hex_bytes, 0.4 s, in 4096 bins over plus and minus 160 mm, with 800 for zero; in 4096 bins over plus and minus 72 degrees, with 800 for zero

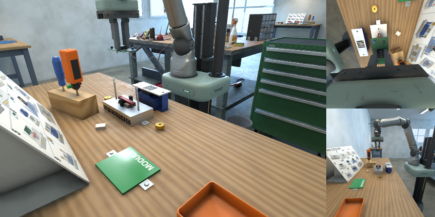R -126 80 630, 0 100 0, -74 0 -68, 19. Base. Camera 321, -1 42 91, 100 2 0

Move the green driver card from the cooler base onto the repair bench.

B3693893C800800800FFF800800800
